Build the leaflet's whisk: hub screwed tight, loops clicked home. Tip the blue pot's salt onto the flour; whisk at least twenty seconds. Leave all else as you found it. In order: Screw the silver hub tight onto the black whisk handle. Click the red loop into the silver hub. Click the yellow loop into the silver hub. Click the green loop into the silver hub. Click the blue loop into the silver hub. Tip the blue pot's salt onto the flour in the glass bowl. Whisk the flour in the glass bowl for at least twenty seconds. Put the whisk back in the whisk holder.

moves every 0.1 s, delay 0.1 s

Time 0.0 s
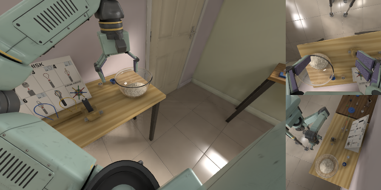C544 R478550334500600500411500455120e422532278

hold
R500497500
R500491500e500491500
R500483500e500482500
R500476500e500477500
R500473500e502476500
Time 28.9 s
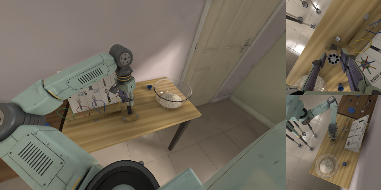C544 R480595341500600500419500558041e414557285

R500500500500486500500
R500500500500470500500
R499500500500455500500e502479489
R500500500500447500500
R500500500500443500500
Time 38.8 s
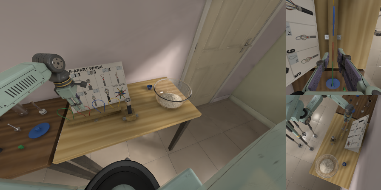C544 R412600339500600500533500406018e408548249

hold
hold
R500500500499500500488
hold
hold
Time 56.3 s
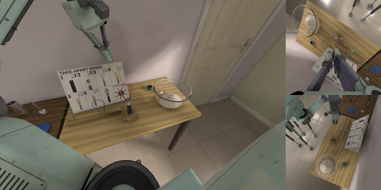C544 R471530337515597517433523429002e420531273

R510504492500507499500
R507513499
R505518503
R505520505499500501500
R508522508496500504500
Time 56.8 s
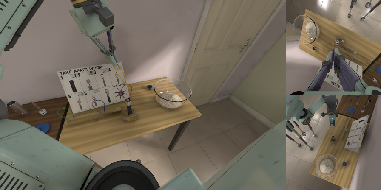C544 R475536336517597516429523434002e419534274

R511524510493500507500
R511524510491500509500
R509525509491500510500
R506526507493500508500
R505526505495500506500
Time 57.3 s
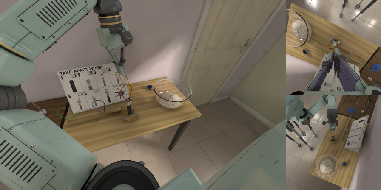C544 R480550341502600501427502432002e424532282

R503523502497500503500
R501517501
R500508500
R500503500
R500500500
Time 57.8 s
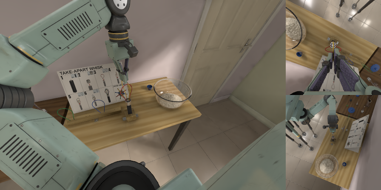C544 R480557342499600499427499432002e423534284

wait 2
R500501500
R499502500
R498504500
R499505500
R500505500
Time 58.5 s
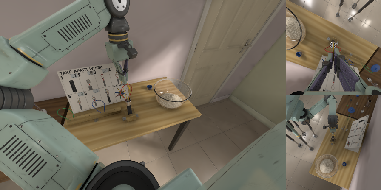C544 R480559342499600499427499432002e423535284

R500506500
R500506500
R500506500e499500497
R500506500
R500505500
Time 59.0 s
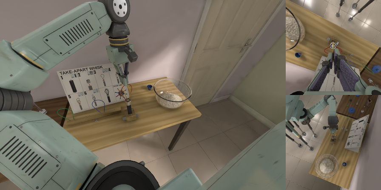C544 R480562342499600499427498432002e422536283

R500504500
R500500500
hold
hold
hold
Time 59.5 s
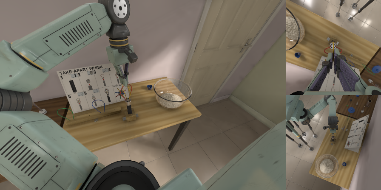C544 R480562341499600499427499432002e422536283

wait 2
R500505500
R500510500
R500514500
R500516501
R499516501
hold
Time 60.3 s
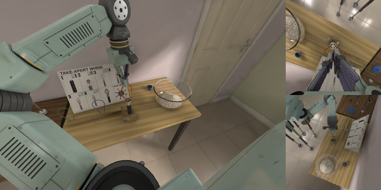C543 R480563342499600500427499432002e421536284

hold
R499508502
R499500502499500500510
R499499501499500500509
hold
hold
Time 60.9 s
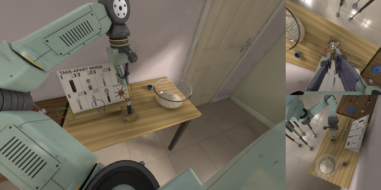C544 R480562342499600499427498432016e422536283

hold
hold
hold
hold
hold
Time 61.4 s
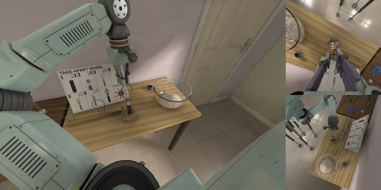C544 R480562342499600499427498432015e422536283

R500490500
R498482500
R491484499500497500500
R481491498500493500511
R465499496500488500500
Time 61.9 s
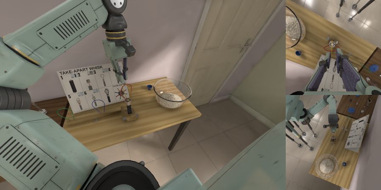C544 R476556341499600499430499428015e422534281

R452504494500484500500
R443506493501481500500e483508466
R440507494501480500500e485507465
R439510493500479500500
R439514493500478501500e489508469
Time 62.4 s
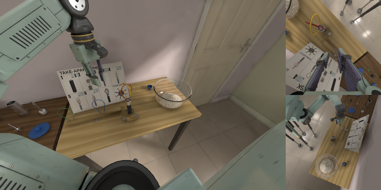C544 R446559338500600499459500409026e413539264

R440520493500478501500e494500466
R442525494500478501500e496500469
R445529494500479501500e494508476
R447533495501479500500
R448535494501479501500
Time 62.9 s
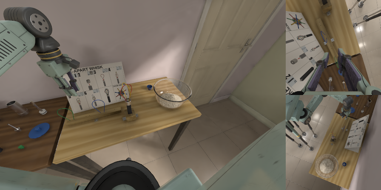C544 R416573334501600499498499400026e410543250

R448535494500479501500
R453532495500481501500
R459529496500483501500
R472527498501488501500
R483526499501493501500
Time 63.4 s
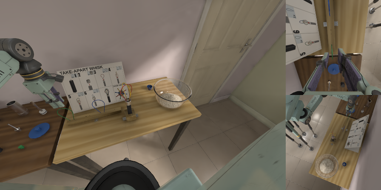C544 R393590332500600500530500405026e407551245

R493523500
R498517500
R500509500500500500500
hold
hold
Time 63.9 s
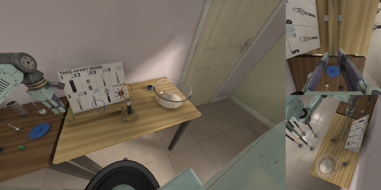C544 R391597332500600500532500405026e405555244

R501500500
hold
hold
R500500500500500500486
hold
hold
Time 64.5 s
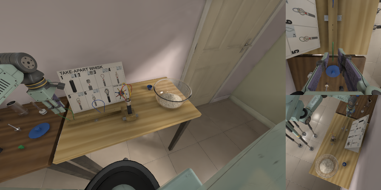C544 R391597331500600500532500405022e405555244

hold
R500500500500500500488
hold
hold
hold
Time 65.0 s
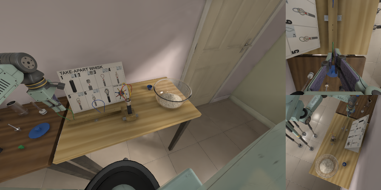C544 R391597332500600500532500405003e405555244

hold
hold
hold
hold
R500490500
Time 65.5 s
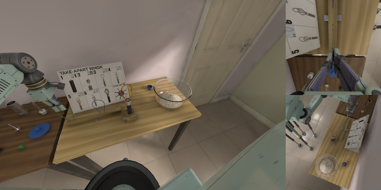C544 R391597331500600500532500405002e405555244

R501479500
R505471500500498500500
R512469500500495499500
R526467501500489497500
R539467501501484496500
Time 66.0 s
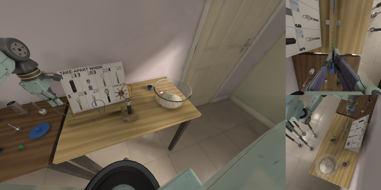C544 R397583332502600501540500408002e408547245

R548464500501480495500
R551462500501479494500
R550463501501479494500
R550463501501479494500e515472498
R550463501501479494500e511481502
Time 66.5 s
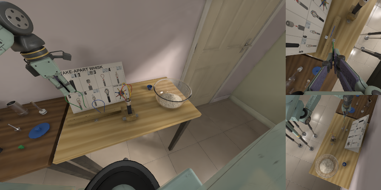C544 R423564332509599505571497429002e414534244

R552461501501479494500e507488506
R550463501501480494500e504493510
R551463501501479494500e505492513
R551463501501479494500e506492516
R549463501501479494500e506492519
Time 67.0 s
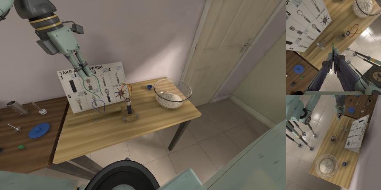C544 R450543332516598512591490461002e417528250

R547464501501480494500e507492521
R543468501501482494500e508492521
R535474500501485495500e508492518
R527481500500489497500e508492512
R518490501500492498500e506494507
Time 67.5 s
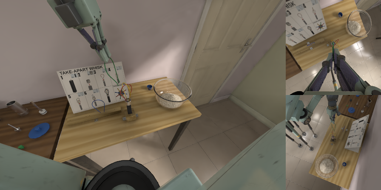C544 R471528332519596519598483489002e422524259

R512500503500495498500e502499504
R507510504
R504517504
R504520505500500501500e493512508
R504520506498500502500e494514517
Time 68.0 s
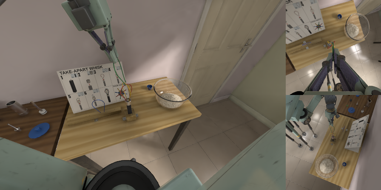C544 R475533334519596520598482494002e421526262

R507521509495500504500e501506521
R509523511492500507500e508496521
R509523511491500508500e512492522
R508525511490500508500e510499526
R506526508492500506500e505508528
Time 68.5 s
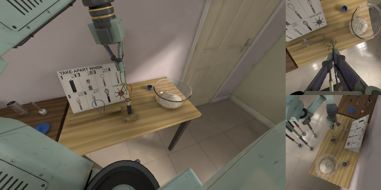C543 R479545340508600505600492495002e424526274

R505526506494500505500e501511520
R502522503
R501516501
R500509500
hold
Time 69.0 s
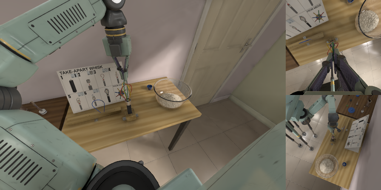C544 R480555341503600500600497496002e423530279

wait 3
R500500500
R499502499
R499504499
R499505500
R500505500
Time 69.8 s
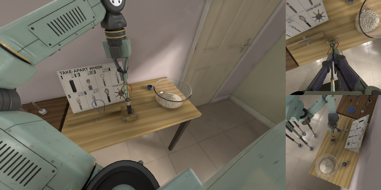C544 R480556341503600500600497496002e423531279

R500505500
R500506500
R500506500
R500506500
R500506500
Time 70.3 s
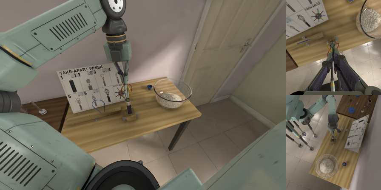C544 R480559341504600500600496496002e422532279

R500504500
R500500500
hold
hold
hold
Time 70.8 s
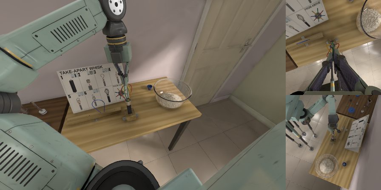C544 R480560341504600500600496496002e422532279

hold
hold
R499505500
R500510500
R500514500
R499516501
R499516501
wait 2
R499508501
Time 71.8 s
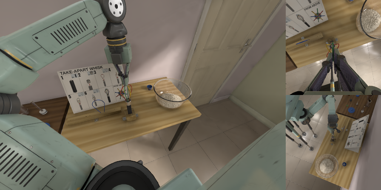C543 R480561341504600501600496496002e421533279

R499501501498500500510
R499499501499500500509
hold
hold
hold
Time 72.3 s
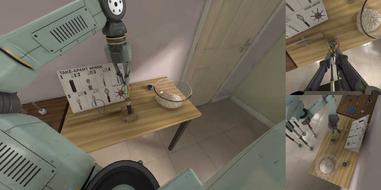C543 R480560341504600500600496496015e422532279

hold
R500491500
R499483500
R494484501500504500500
R486491501500509501511
